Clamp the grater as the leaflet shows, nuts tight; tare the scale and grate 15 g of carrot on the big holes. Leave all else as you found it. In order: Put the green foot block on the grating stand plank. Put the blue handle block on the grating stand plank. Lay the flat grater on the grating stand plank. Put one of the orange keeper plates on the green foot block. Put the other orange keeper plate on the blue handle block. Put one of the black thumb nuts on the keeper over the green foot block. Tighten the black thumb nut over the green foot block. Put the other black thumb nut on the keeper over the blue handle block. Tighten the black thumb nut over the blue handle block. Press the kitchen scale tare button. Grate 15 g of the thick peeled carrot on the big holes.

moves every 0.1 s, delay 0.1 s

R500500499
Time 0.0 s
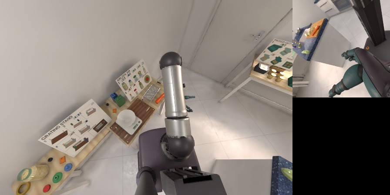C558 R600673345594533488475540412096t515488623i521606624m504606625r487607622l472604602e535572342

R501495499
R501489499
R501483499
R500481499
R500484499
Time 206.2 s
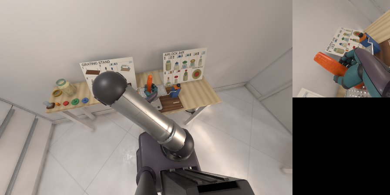C558 R509637362474499596596505526030t517524624i522568625m504568625r488569621l473569610e481554292

R558494513
R562503513
R536511506
R484511494e492508499
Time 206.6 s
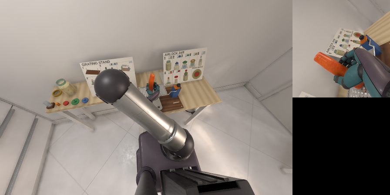C558 R520635364474499597596505526029t517524624i522568625m504568625r488569621l473569610e483555296

R444506485e493497479
R439499484
R461492490
R515490503t501543480r500495499l501498499
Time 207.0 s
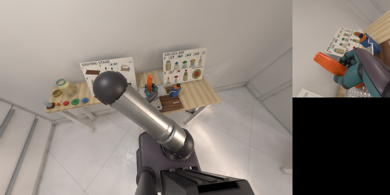C558 R509637362474499596596505526029t517524624i522568625m505568625r488569621l473570610e481554292

R558494513
R562503513
R536510506
R483511494
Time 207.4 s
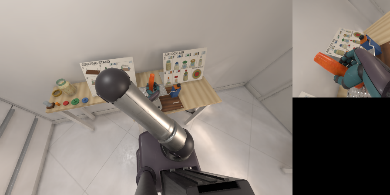C558 R520635364474499597596505526029t516524624i522568625m504568625r488570621l473570609e483555297

R444506485
R439499484
R461493489t501543481l499498500
R515491502e512489503
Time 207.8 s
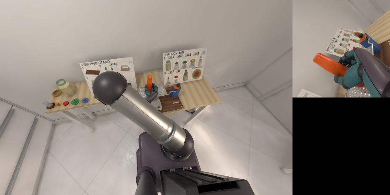C558 R508636362474499597596505526030t516524624i522568625m504568625r488570621l474571609e481553290

R557494513e512500526
R562502513
R536510506
R483511494
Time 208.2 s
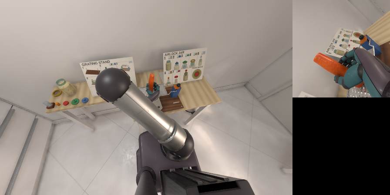C558 R518635364474499597596505526030t515524624i522568625m504568625r488570621l473571609e484553295

R444506485
R439499484
R462493489
R515491502
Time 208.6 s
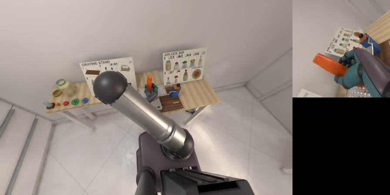C558 R509637362474498596596504526030t515524624i522568625m505569625r488571622l473572609e481555293

R558494513e512501525
R562503513
R536511506
R483511494
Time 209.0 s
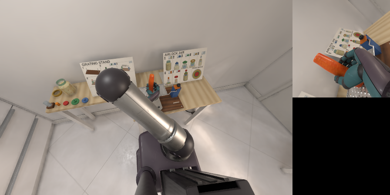C558 R518635364474499597596505526030t514524624i522568625m504569625r488571622l473572609e484554296

R444507485t504543481m501486495r501493498l500497500
R440506484
R457506488
hold
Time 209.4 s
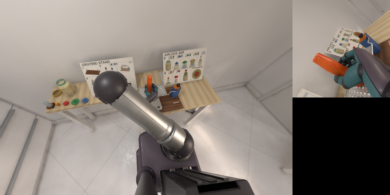C558 R510637362474498597596504526030t516524624i522568625m505569625r488571622l473572609e481555293

R491504498
R495504499
hold
hold
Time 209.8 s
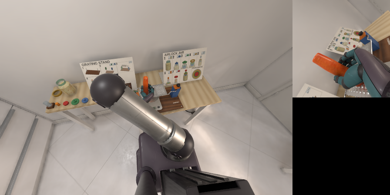C558 R505637361475498597597504525030t516524624i523568625m506569625r489571622l474572609e480555291

hold
R497504499498499502500
Re494502489
Re487505478
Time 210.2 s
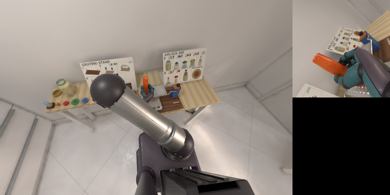C558 R505637361474498597597504526030t516524624i523568625m506569625r489571622l474572609e480555291

Re482509468
Re480512463
Re479514460
Re483513466
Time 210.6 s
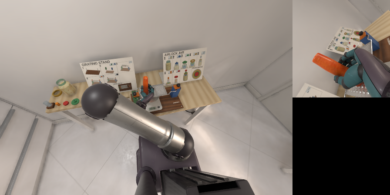C558 R506637361474498597597504526030t516524624i523568625m506569625r489571622l474572609e474558281

hold
hold
hold
hold
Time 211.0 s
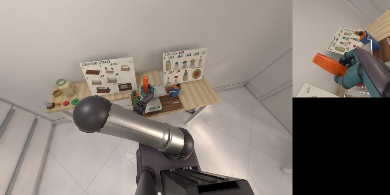C558 R506637361474498597597504526030t515524624i523568625m506569625r489571622l474572609e471560276

hold
R496497499
R501492501t504543481r500493498
R531491508
R563494515
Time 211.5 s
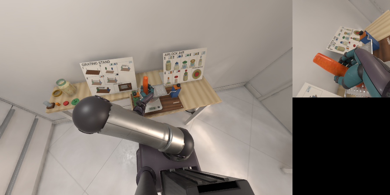C558 R505637361474499597596504526030t515524624i522568625m505568625r488571621l473571609e472559275

R564503513
R537511506
R484511494
R444506485
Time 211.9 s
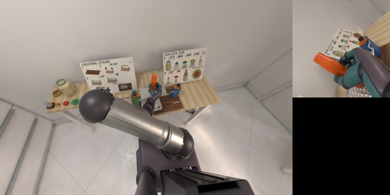C558 R520636365474499596596505526029t516524624i522568625m505568625r488570621l473571609e471563283

R439498484
R464491489
R516490503t503543480i498475490l501498500
R558494513e501508531
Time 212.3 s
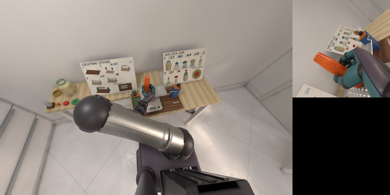C558 R507637361474499597596505526029t517523624i522568625m505568625r488570621l473570609e473559275

R561503514
R536511506
R484511494
R444506485
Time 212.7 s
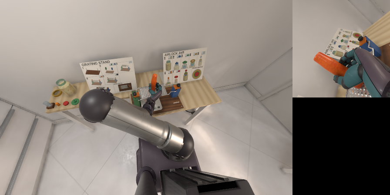C558 R520637365474499596596505526029t517524624i521568625m505568625r488569621l473570609e471563283

R439499484
R463492490t501543481
R516490503
R558494513
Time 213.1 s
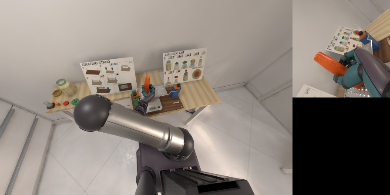C558 R506637361474499597596505526029t517524624i521568625m505568625r488569621l474570609e473559276

R562503513
R536510506
R484511494e495506495
R444506485e502490473
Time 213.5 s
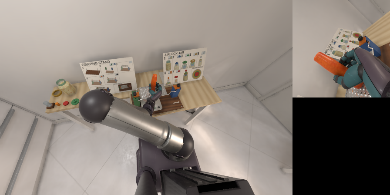C558 R521637365474499596596505526029t517524624i521568625m505568625r488569621l473570609e471563283

R439499484
R462493490
R515491503t500543481i498475491
R557494513
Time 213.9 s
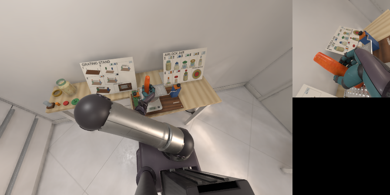C558 R507637361474499597596505526029t517524624i521568625m505568625r488569621l474570609e473559276

R562503513
R536511506
R484511494
R444508485
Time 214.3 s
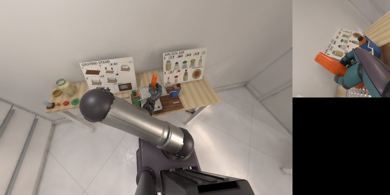C558 R521637365474499596596505526029t517524624i518569625m505568625r488569621l474569609e471564283

R440507484
R456507488i501476492m499486494r500495499l499498500
hold
Rt505543481m499487495r499495499l498498500
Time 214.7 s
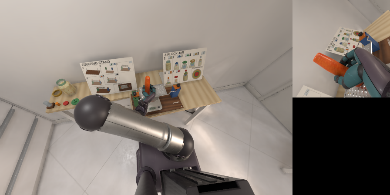C558 R507637362475498597597504526029t515524624i519568625m505569625r489571621l474572609e471561277

R493506499
hold
hold
hold
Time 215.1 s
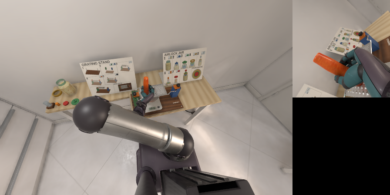C558 R506637361475498597597503525029t514525624i519569625m505570625r488572622l473574609e471561276

hold
hold
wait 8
R493498500
R498492501
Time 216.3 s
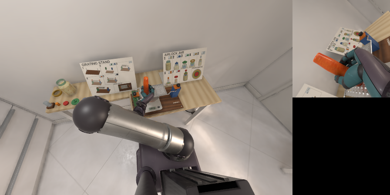C558 R506637361475498597597503525029t514525624i519569625m505570625r488572622l473574609e471561276

R530491508
R563493514e504506534
R564502513i502475491l501498500
R537511506
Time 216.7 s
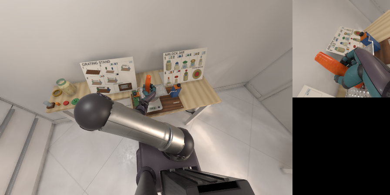C558 R515635364474499596596505526029t516525624i518569625m504569625r487570621l472571609e473560282

R484511494
R444508485
R440505484
Rt501542480
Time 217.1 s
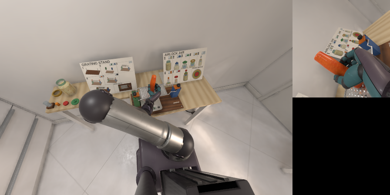C558 R512638363474499596596505526029t517525624i520569625m504569625r488570621l473570609e471561278

hold
R493502498
hold
hold
